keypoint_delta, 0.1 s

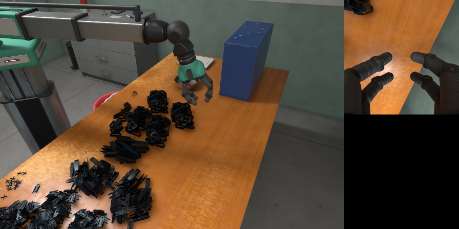R 88 461 696, 32 95 -8, 94 -32 -10, 27, tips 18 -21 147, 18 22 146, -18 22 146, -18 -22 146. Camera 698, -2 61 79, 100 4 0

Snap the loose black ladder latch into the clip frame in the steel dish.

R508501544495501514504499509t500500500i500501500m500501500r500499500
